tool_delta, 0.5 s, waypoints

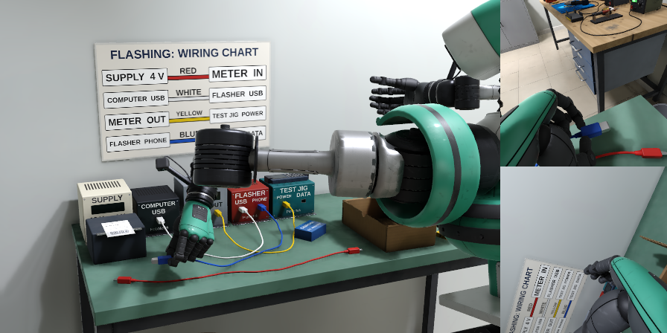R 296 150 1352, -95 -11 29, 22 39 89, 96, tips 15 -12 123, 21 106 124, 4 106 125, -13 107 122, -28 104 102. L -164 478 1076, -45 88 -14, -28 1 96, 3, tips 18 -33 106, 19 -59 109, 6 -45 62, -10 -43 56, -22 -42 50. Base. Camera 527, 0 25 97, 100 0 0

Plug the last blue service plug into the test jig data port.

R500500500 L437538457479500542497t502479487i505521485m500500500r500500500l500500500 B500500500
